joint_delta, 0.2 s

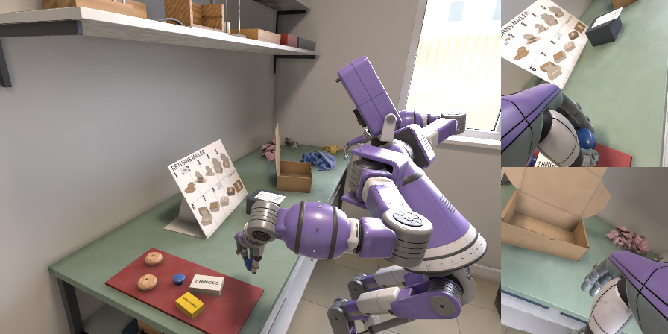R joints 87 124 -56 136 96 -42 16, 351 -390 950, 0 1 -100, 100 8 0, 59, tips 15 10 124, 21 84 125, 4 84 125, -12 84 122. L joints 127 129 -91 101 120 -72 -62, 235 553 892, 0 0 -100, -88 48 0, 20, tips 15 -27 125, 24 -61 126, 7 -63 125, -10 -42 57. Torso joints 325. Base. Camera -183 1052 1410, 61 -71 -34, -75 -66 2

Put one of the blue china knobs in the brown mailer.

R500500500500501500499501t500500500m500500500r500500500 L482510506615485555583485t500492498i499504499m500505498r500500500 B500500500
